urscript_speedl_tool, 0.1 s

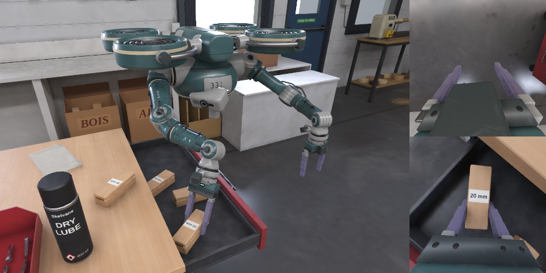R -35 588 560, -24 86 -44, -87 0 48, 45. L 431 634 904, 0 100 0, -90 0 -43, 80. Camera 1412, 0 46 89, 100 1 0

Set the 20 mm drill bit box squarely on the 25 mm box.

speedl(in_tool([0.014, 0.066, -0.182, 0.12, -0.05, -0.15]), a=5) # right
rq_move(145) # right
speedl(in_tool([0.000, 0.001, 0.000, 0.00, 0.00, 0.00]), a=5) # left
rq_move(0) # left
